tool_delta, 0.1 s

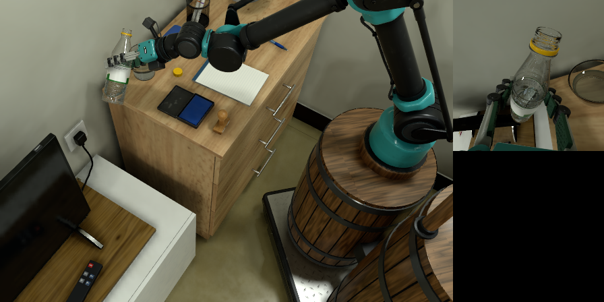R -250 969 883, -83 55 12, 53 68 51, 58. Camera 1864, 6 85 53, 100 -7 0

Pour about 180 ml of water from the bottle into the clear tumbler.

R509496503493507484491
